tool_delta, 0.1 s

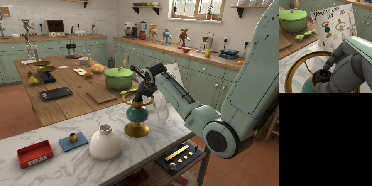R 13 399 828, -44 87 22, 45 0 89, 20, tips 19 28 149, 20 83 151, 8 52 82, -13 48 73. Camera 614, 2 41 91, 100 -4 0

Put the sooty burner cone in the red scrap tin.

R502499497500500500485t501515497i502482496m500500497r500501498
